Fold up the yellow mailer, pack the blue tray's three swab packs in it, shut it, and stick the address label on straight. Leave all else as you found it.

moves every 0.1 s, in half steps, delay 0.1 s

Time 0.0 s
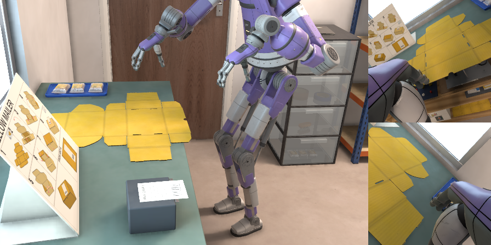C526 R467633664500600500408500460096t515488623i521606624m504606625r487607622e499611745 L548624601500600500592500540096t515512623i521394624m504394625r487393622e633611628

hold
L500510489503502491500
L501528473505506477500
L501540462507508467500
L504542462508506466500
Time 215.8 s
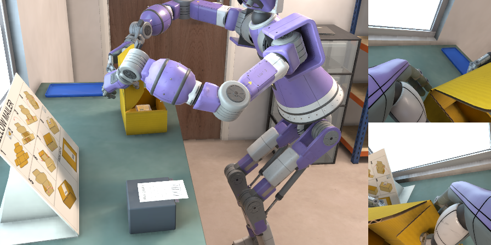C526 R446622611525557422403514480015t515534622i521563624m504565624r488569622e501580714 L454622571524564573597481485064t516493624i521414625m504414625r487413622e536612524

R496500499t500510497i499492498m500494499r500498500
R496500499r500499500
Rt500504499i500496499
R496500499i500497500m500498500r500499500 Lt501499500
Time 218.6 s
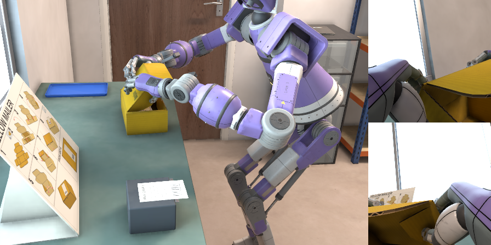C526 R459628613482545413423438484003t516541622i521558624m505559624r488561621e522627724 L468629577467572561583553483064t515493624i521414625m504414625r487413622e568628513

hold
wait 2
L499500501
Lt501497501
hold
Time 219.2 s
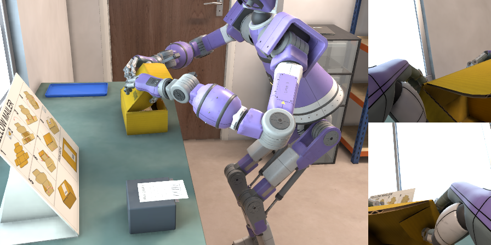C526 R458628613482545412423438484002t516541622i521558624m505559624r488561621e523627724 L467629577467572561583552483064t515493624i521414625m504414625r487413622e568628513

hold
Rt498509496i499489496r500498500
Rt498512495i499488495m500493497 L501500496t501501500i500497500m500497500r500497500
Rt499517492i499485494m500491496r500497499 L508490463t501502500
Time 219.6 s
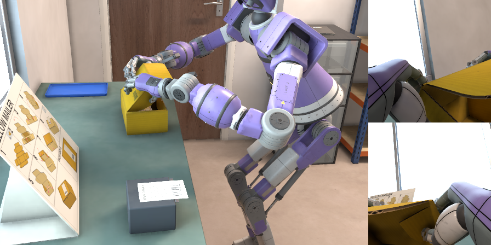C526 R458628613482545412423438484003t515541622i521558624m505559624r488561621e523627724 L467629577467572561583552483063t515492625i521414625m504414625r487413622e568628513

Rt500518492r500497499 L519474429499496499500t501502500
Rt500519492i500484494m500491496 L526444439494486494500
L529418473490478487500t500501500
L528402500488472483500
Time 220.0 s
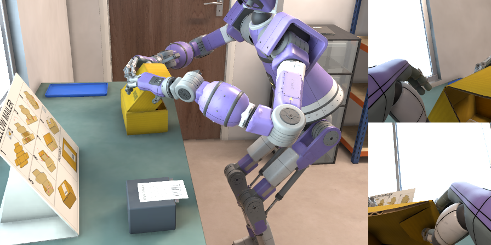C526 R459628613482545412423438484002t515541622i521557624m504558624r487559621e523627724 L471623566466574558585551485068t516495625i521411625m504411625r487411622e574621508

L526404511487468482500t499501500
L519424527487468485500
L509448545487468487500
L498480574487468487500
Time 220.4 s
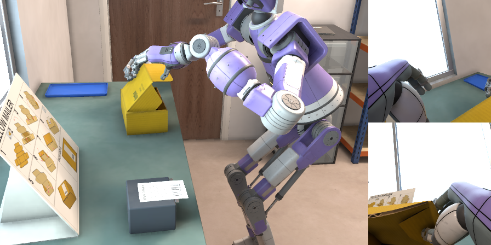C526 R458628613482545412423438484002t515540622i523556624m504558624r487559621e523627724 L477604568464583543592539501069t515496625i521411625m504411625r487410622e567611506

L490504596486466489500
L484518608484466490500
L483520609484466490500
L484522610484466490500e375462619
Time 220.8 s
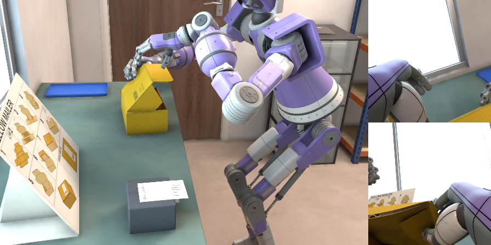C526 R459628613482545412423438484002t516540622i523556624m504558624r487559621e523627724 L475603586462589525592533520069t515496625i521411625m504411625r487410622e540610520

L487522605486470492500e402436609
L491528567489480494500e446446564
L493536524e486472514
R500508497r501497499 L497540500e506488486
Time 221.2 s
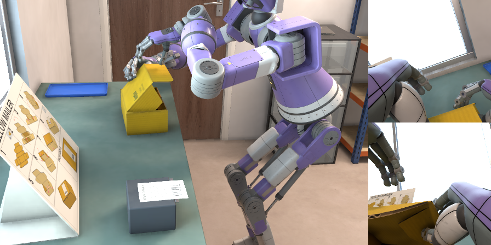C526 R459628613482545412423438484002t516540622i523556624m504558624r487559621e523627723 L472608606464593508588531536069t515496625i521411625m504411625r487410622e519600541

L503538497e508502486
R500508500 L503538500e507514490
L500538500
R500506500 L497538497t500500499
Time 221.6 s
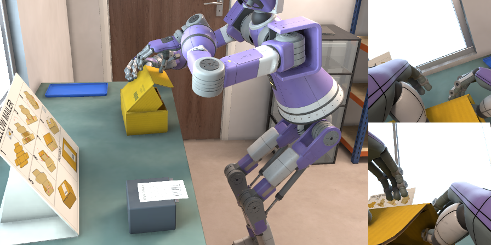C526 R459629613482545412423438484002t515539623i523555624m504558624r488559621e523628723 L473616606464593507588531536069t515495625i521411625m504411625r487410622e520600539

R500506500 L493534499
L489532497
Rt501521490i497488494 L483528495
L477524495
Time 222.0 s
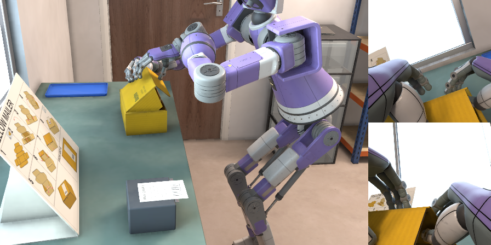C526 R459629613482545413423438484002t514539623i523554624m504558624r488560621e523628723 L472623606464593507588531536069t515496624i521411625m504411625r487410622e522604538

L474520495
L473518493t500500501
L473514493
L480510495t501498501e501498499
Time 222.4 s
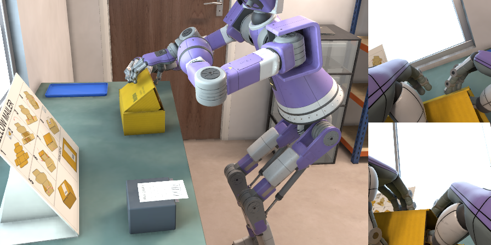C526 R459630613482545413423438484002t513538623i520554623m504558624r488560621e523628723 L467627605465593508588530536072t514498624i521411625m504411625r487410622e522606538

Rt503524490i500488495m501491496 Lt501495501e501496499
Lt501494501
Lt501493501
hold
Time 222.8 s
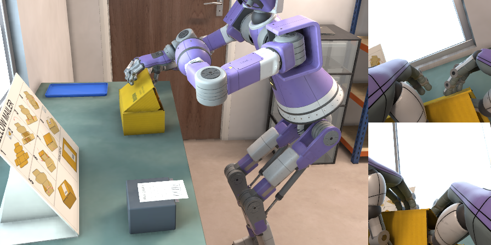C526 R459630613482545413423438484002t513539623i521555624m505558624r488560621e523628723 L465628604465593508588530536073t515499624i521411625m504411625r487410622e523606537

Lt501494500
Lt501494500
hold
Rt504523490i499487494r500495498
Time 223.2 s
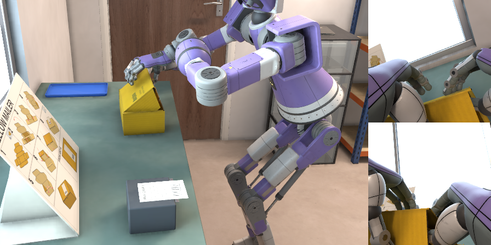C526 R459630613482545413423438484002t513539623i521555624m505558624r488560621e523628723 L465628604465593508588530536070t515496624i521411625m504411625r487410622e523606537

Lt500495500
R503502500 L493504499
L483512495501502501500
R506506500 L486518494500504500500
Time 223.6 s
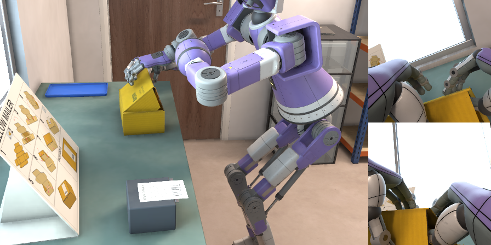C526 R459630613482545413423438484002t514539623i522555624m505558624r488560621e523628723 L464628604465593508588531536069t515495624i521411625m504411625r487410622e523606537

R510510501 L497520497501502499500
R510514501 L506516500501500496500
R510514501 L510514501503500494500
R510516501t505524489m500489496 L510510501503500491500
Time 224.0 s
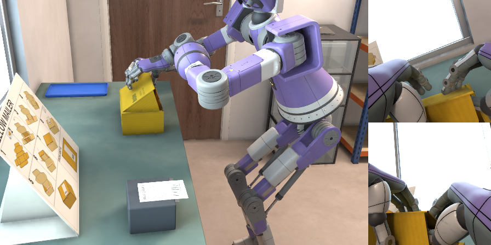C526 R460631614482545413424438484003t514539623i522554624m505558624r488561621e525630723 L464632604467594509589528535069t515495624i521411625m504411625r487410622e524608536

R510518501 L510508501506500486500
R508520500 L510506501508500483500t500496501
R507522501 L508506500508498480500
R506522500 L507506499505498483500r501501500e499494499
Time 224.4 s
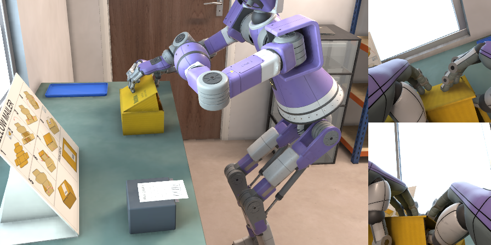C526 R461632614481545413424437484003t513538623i522553623m505559625r488563622e527632723 L466634604475596513592519535070t515496624i521411625m504409625r487409621e524609536

Rt508526489i498491497r500493497 L503506500504500490500t501495500r500503500
Lt501495500i500503500m499502500r500501500
Lt501492500i500505500m499504500r500502500
Rt509528488i500493497r500494498 Lt501493500
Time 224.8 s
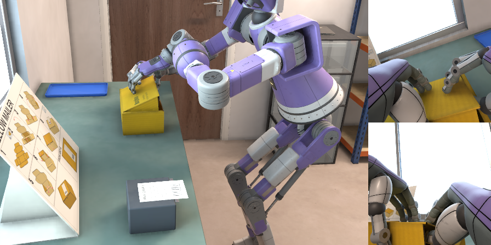C526 R462634614481545413425436484004t512537624i520552623m505560625r488564621e528633723 L467634604482597515593512536073t514497624i521412625m505406625r488407621e524608536

Lt501492500i500503500
R499510499t505514495i500496498m500493497r500497499e493490504 Lt501490500i500503500m500506500
R496508499t500499500i499500500m500499500r500499500 Lt501492500i500502500m500505500
R493506504i499501500m500501500r500501500 L500504500
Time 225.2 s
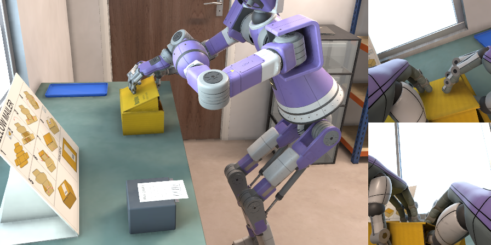C526 R462634614481544412424437484004t512537624i521552623m505560625r488564621e528633723 L468634604482597515593512536070t514496624i521416625m505406625r488406621e524608536

R490504516t500499500i500502500m500502500r500502500 Lt501495500i500500501
R488500530i500501500r500501500 Lt501496500i500499500m499504500
R485496544t500500499i500501500m500501500r500501500 Lt501497500
R482494555t501496499i500506500m500505500r500505500 Lt501498500i500499500
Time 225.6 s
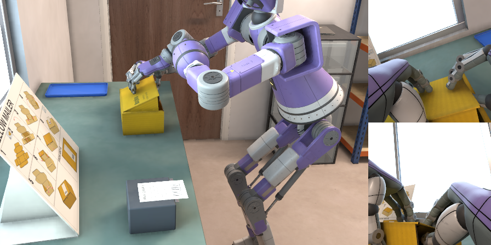C526 R461634617482545413423438484010t511533625i520554624m505562625r488567621e528630725 L467634604482597515593512536070t514496624i521416626m505406625r488406621e524608536

R482494564t503489499i500513501m500511500r500511500 Li500499500r500502501
R484498568t503495500i501508501m499505500r499505500 Lt501498500m499503500
R484498574t502493501i501510501m499507500r499507500 Li500499500
R488490575i501507501m499503500r500503500 L501504499503500491500r500501500
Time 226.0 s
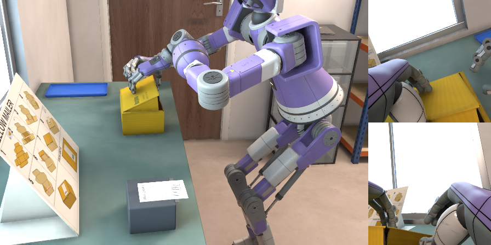C526 R457633630482545413423438484027t514525624i520564625m505570625r488575621e533626732 L468634604482597515593512536072t514498624i521415625m505406625r488406621e524608536

R501478568m500502500r500502500 L501502499503500480500
R508468564r500498500 L503502497505502472500t501496501
R511466561r500497500 L504504499505502469500t501493501i500502500m499506501
R510474544r500496500 L506508500505502469500t501490501i500504500
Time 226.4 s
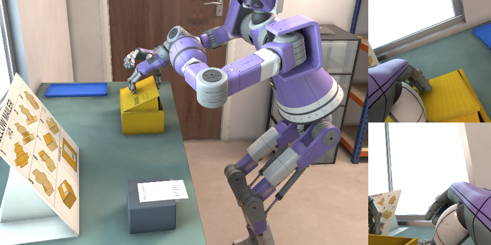C526 R457628645482545413423438484035t514522625i521571626m504572625r488577621e540619739 L468634604493598517594501535075t514499624i521414625m505404624r488404621e523607537

R504488521r500497500 L504514501505500466500t501486500i500505500m499509500
Rt501500500r500498500 L503518500504500473500t501485500i500505500r500503501
Li500501500m499510500r500503501
R500500500 L501504501501500493500t500509500i500492500m499501501r500503500
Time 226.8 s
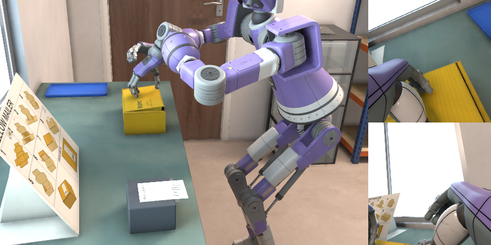C526 R458625651482545413423438484035t515522625i521571626m504572625r488573621e543615742 L469635604512597519593482533057t515487624i521419625m504410624r488407621e521606539

Li500491500r499503500
L501504501m500499501r499504500
Lr500501500
L500500500500500500500
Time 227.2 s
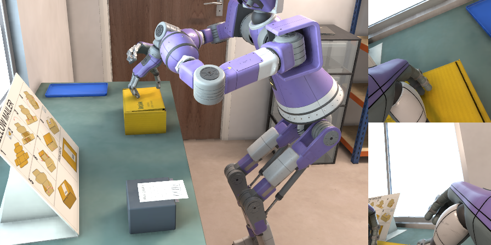C526 R458625651482545413423438484035t515522625i521571626m504572625r488573621e543615742 L469635604514597520592480533068t515495625i521411625m504411625r487410622e521606540

Lm500499501
Lm500499501
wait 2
L500504500501500499500
L500506500m500498500
L501508499
hold
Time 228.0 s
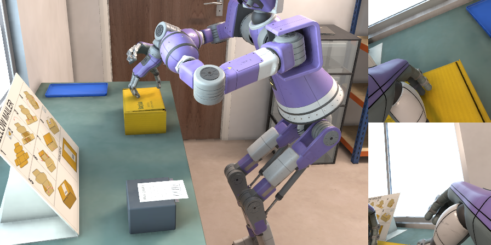C526 R458625651482545413423438484035t515522625i521571626m504572625r488573621e543615742 L469635604514597520592480533069t515496624i521411625m504411625r488411622e521606540

hold
L500504500
hold
L500508500
L500510500m500497501
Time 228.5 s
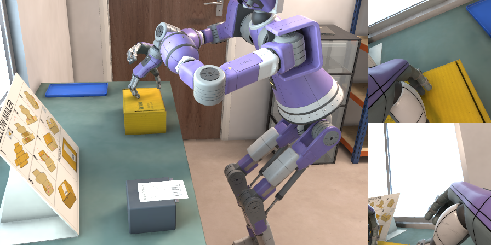C526 R458625651482545413423438484035t515522625i521571626m504572625r488573621e543615742 L470635604514597520592480533069t515496624i521411625m504411625r488411622e521606540

L500512500
hold
L500510500
L500512500
Lm500496501
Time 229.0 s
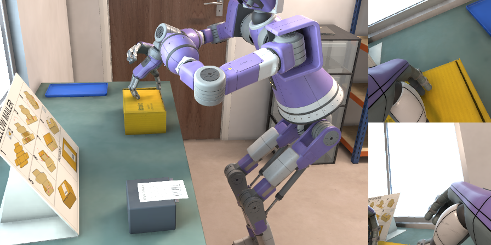C526 R458625651482545413423438484035t515522625i521571626m504572625r488573621e543615742 L469636604514597520592480533069t515496624i521411625m504412625r488411622e521607540

Lm500495501
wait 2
R497494489511492506500t500503500i500498500r500497500 L501492499m500494501
R496488482521484510500t500509498i500495499m500498499 L501472499
R494484480526482514500t500503500i500498500m500499500 L499456499m500497500
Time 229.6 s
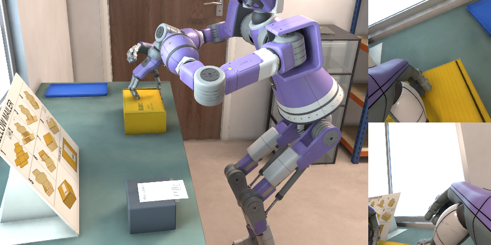C526 R458625650484547413424438480034t515522625i521571626m504572625r488572621e541613742 L470636604514597519592480533070t515496624i521411625m504410626r488411622e521606540

R496484479527482512500t500499500m500498500 L500456500m500503500
R497484480527480512500 L501472501
R496484482526480511500
R496486479526480511500 Lm500502499
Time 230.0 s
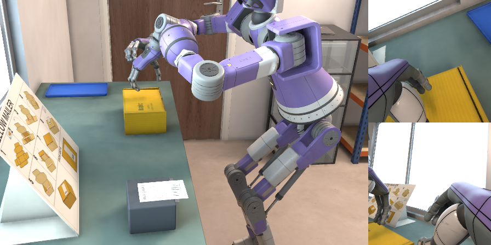C526 R457622646490562422435437458029t515525624i521569626m504570625r488570621e533604741 L470628604515597520592479533071t515496624i521411625m504409626r488410622e520603541

R495486476526482514500
R497486477526482514500
R496486479527482512500
R497484477527480512500
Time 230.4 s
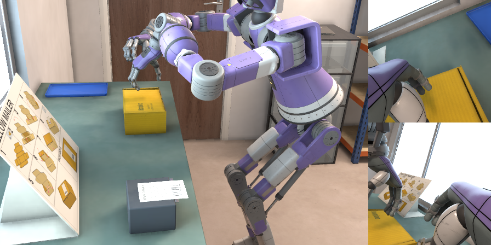C526 R457620642494575434447442438030t515524624i521569626m504570625r488570621e526600738 L470628604515597520592479533070t515496624i521411625m504411625r488410622e520602541

R497486477526480514500
R497486477526480514500
R497486477527482512500
R497486477527482512500
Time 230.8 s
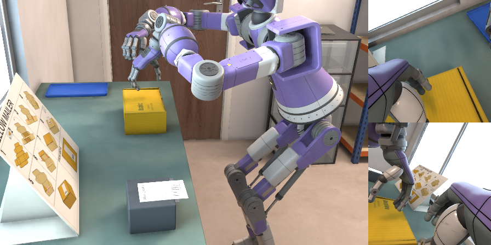C526 R456617638495586449463451421030t515524624i521569626m504570625r488570621e518598733 L470628604515597520592479533070t515496624i521411625m504411625r488410622e520602541

R497486477527480512500
R498488476526480514500
R498488479524482512500
R500492486516490507500
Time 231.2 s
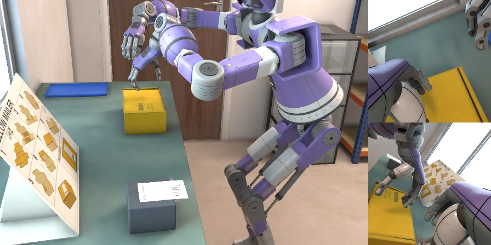C526 R455615634492594466479466408030t515524624i521569626m504570625r488570621e510594725 L470628604515597520592479533070t515496624i521411625m504411625r488410622e520602541

hold
hold
hold
Li500499500
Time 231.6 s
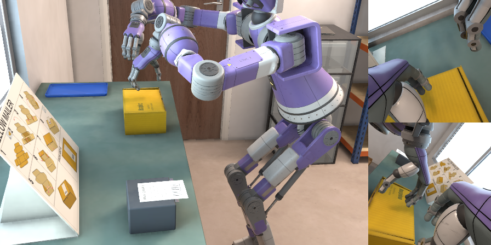C526 R455614632491596473484472405030t515524624i521569626m504570625r488570621e507593723 L470628604515597520592479533070t515496624i521411625m504411625r488410622e520602541

Lt500504500i499495500m500512498r500507499
Lt500510500i497489500m500534482r500528491
Lt500514499i495487499m501540463r501546467
Lt500512498i496490498m502529459r502539453
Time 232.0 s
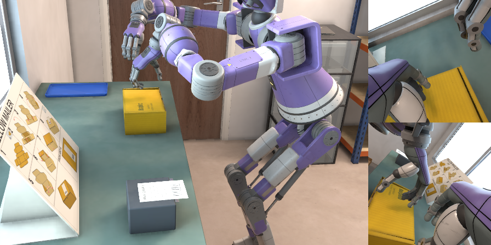C526 R455614632491596473484471406030t515524624i521569626m504570625r488570621e507593723 L470628604515597520592479533068t515503625i519402626m504437614r488431616e520602541

Lm502512473r502517460
Lm501503489r501503478
Lt500501500m500501494
Lm500500495r500500496
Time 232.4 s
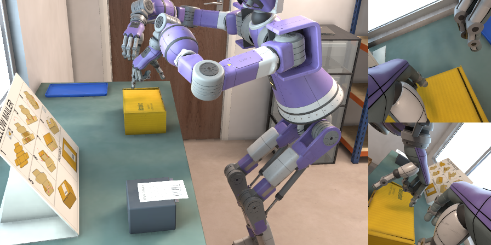C526 R455614632491596473484471406030t515524624i521569626m504570625r488570621e507593723 L470628604515597520592479533070t515512623i516398625m506457578r490460568e520602541

Lm500500497
Lr500500499
Li499500500
L508500472497498506500t500494501i499506500
L523500430490498516500t500489501i499511500
